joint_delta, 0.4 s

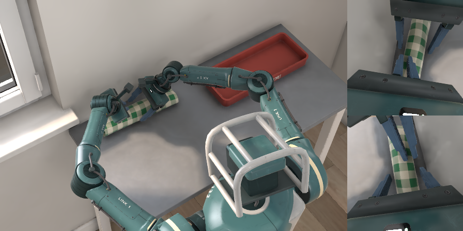R joints 98 17 -108 60 -51 49 -64, 629 -2 43, 20 59 -78, 97 -2 24, 76. L joints 103 22 -111 66 -58 45 -64, 644 44 70, 33 -52 -79, -92 2 -40, 11. Torso joints 260. Base. Camera -471 592 1686, 49 -33 -80, -56 -83 1

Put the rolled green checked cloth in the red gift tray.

R499459478470481498526482 L502523505504503517483501 B500500500
